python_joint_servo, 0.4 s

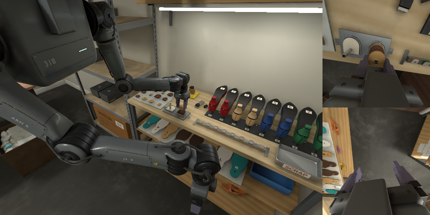R joints 31 -8 -14 56 1 -88 16, 584 -90 115, 0 0 -100, 0 -100 0, 94. L joints 2 4 23 90 44 -94 7, 372 464 81, 0 0 -100, 96 -28 0, 46. Torso joints 614. Base. Camera 577 -374 699, -32 75 -59, 93 36 -4
right.servo_j([0.540, -0.147, -0.241, 0.985, 0.010, -1.542, 0.272])
right.gripper.move(0.094)
left.servo_j([0.033, 0.063, 0.403, 1.569, 0.763, -1.640, 0.124])
left.gripper.move(0.046)
torso.move(0.614)
base.move(0.000, 0.000, 0.000)

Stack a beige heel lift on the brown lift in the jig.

left.servo_j([0.056, 0.029, 0.450, 1.515, 0.742, -1.576, 0.099])
left.gripper.move(0.036)
